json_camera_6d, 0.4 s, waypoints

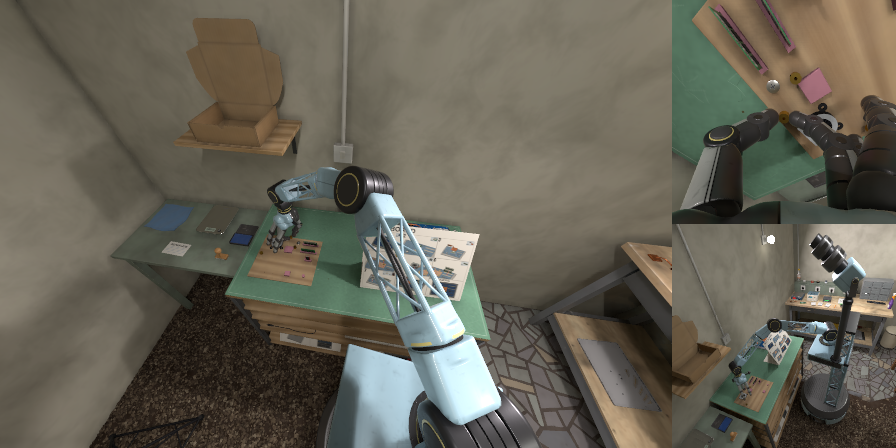R -227 58 1121, 0 68 74, -75 49 -45, 12, tips 0 -19 175, 30 105 170, 0 16 177, -30 106 170. Base. Head 15 48. Camera 1741, 0 -67 -74
{"arm": {"position": [-0.227, 0.058, 1.121], "rotation": [0.664, 0.553, -0.503, -0.748, 0.487, -0.452], "gripper": 0.012, "thumb": [0.000, -0.019, 0.175], "index": [0.030, 0.105, 0.170], "middle": [0.000, 0.016, 0.177], "ring": [-0.030, 0.106, 0.170]}, "base": [0.000, 0.000, 0.000], "head": [0.260, 0.836]}

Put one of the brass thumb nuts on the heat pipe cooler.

{"arm": {"position": [-0.201, 0.017, 1.119], "rotation": [0.715, 0.517, -0.471, -0.699, 0.526, -0.485], "gripper": 0.000, "thumb": [0.000, -0.015, 0.174], "index": [0.030, 0.106, 0.170], "middle": [0.000, 0.012, 0.176], "ring": [-0.030, 0.106, 0.171]}, "base": [0.000, 0.000, 0.000], "head": [0.260, 0.836]}
